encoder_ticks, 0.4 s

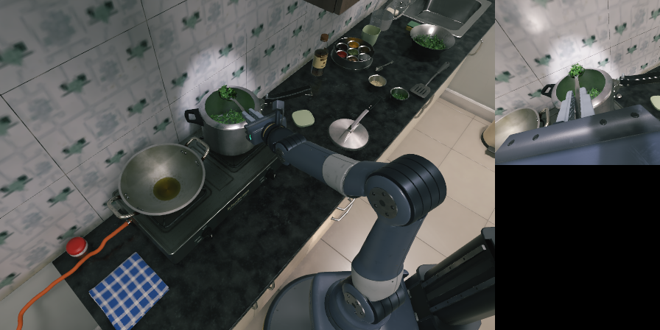R joints 61 18 102 1 -14 -1, 337 -503 1152, 46 -84 -28, -88 -48 0, 13. Torso joints 499. Camera 369 193 1873, -2 -58 -82, -100 4 0
2743,2252,3210,2059,1890,2039,13,499

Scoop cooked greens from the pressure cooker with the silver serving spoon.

2697,2227,3244,2049,1879,2045,5,499
